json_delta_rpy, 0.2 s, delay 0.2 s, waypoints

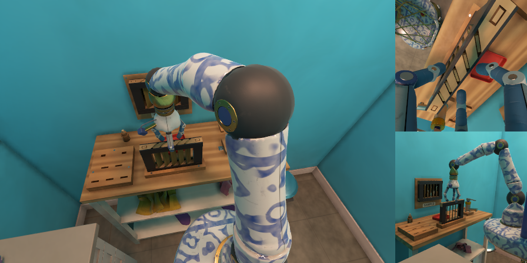R 460 156 181, 0 -1 -100, 100 0 0, 55, tips 0 -36 147, 30 18 147, -30 18 147. Base. Camera 18 137 708, 66 -12 -74, -18 -98 0

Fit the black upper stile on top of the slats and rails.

{"arm": {"position": {"x": 7.9, "y": -0.4, "z": 49.5}, "rotation": {"roll": 0.1, "pitch": 0.5, "yaw": -0.5}, "thumb": {"thumb_x": 0.0, "thumb_y": -0.4, "thumb_z": -0.1}, "index": {"index_x": -0.7, "index_y": -0.1, "index_z": -0.7}, "middle": {"middle_x": 0.7, "middle_y": -0.2, "middle_z": -0.7}}, "base": {"forward": 0.0, "left": -0.6, "turn_left": 0.0}}
